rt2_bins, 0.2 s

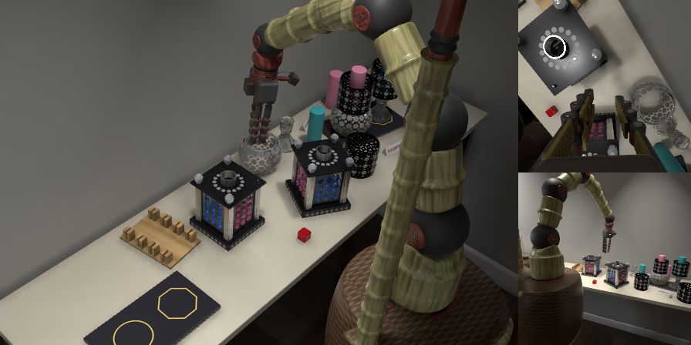R 635 53 999, 2 8 -100, 97 -26 -1, 34. Base. Camera -546 820 2056, 63 -42 -65, -52 -85 5

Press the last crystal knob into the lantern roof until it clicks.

0 126 89 131 126 130 123 174 128 128 128
